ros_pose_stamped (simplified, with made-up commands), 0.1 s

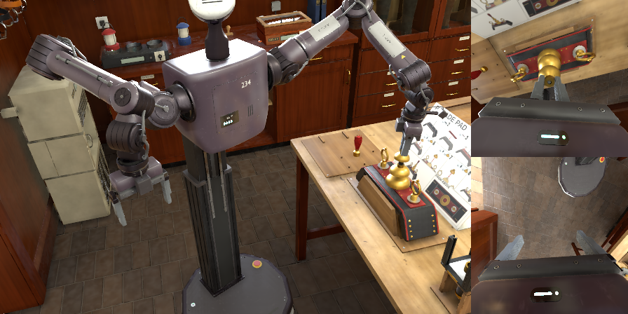R 284 -395 408, 0 0 -100, 0 100 0, 110. L 415 472 252, -4 -4 -100, 70 -71 0, 20. Base. Camera 1049 -622 1061, -69 45 -57, 59 81 -7
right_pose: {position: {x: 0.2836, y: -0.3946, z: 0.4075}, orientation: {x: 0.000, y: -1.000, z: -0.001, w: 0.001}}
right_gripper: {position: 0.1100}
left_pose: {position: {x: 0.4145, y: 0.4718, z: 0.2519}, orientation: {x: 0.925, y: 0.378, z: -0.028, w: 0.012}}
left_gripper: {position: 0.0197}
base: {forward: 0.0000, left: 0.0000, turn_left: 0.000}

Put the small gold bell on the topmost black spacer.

right_pose: {position: {x: 0.2839, y: -0.3941, z: 0.4077}, orientation: {x: 0.000, y: -1.000, z: -0.001, w: 0.001}}
left_pose: {position: {x: 0.4155, y: 0.4738, z: 0.2494}, orientation: {x: 0.925, y: 0.378, z: -0.028, w: 0.012}}
left_gripper: {position: 0.0000}
base: {forward: 0.0000, left: 0.0001, turn_left: 0.000}
